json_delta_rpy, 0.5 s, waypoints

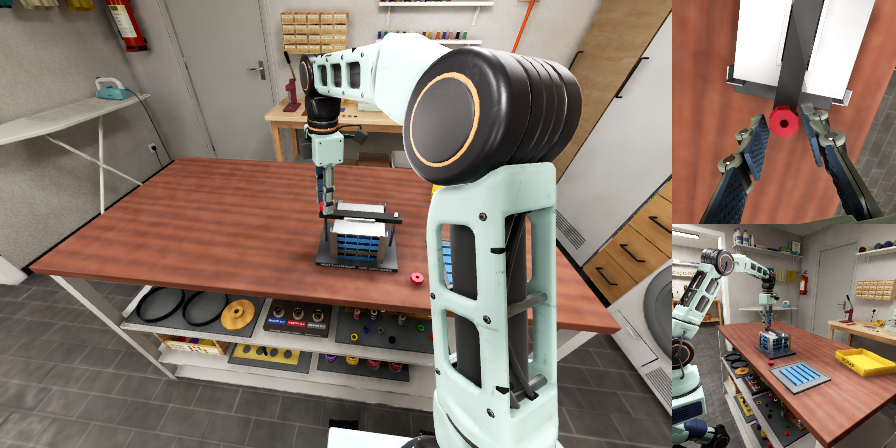R 520 227 157, 0 1 -100, -90 -44 -1, 38. Base. Head 6 40. Camera 5 144 519, 76 8 -64, 11 -99 0

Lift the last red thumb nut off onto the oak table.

{"arm": {"position": {"x": 0.1, "y": 0.7, "z": 0.2}, "rotation": {"roll": -0.2, "pitch": 0.4, "yaw": -65.0}}, "head": {"pan": -0.1, "tilt": 0.0}}
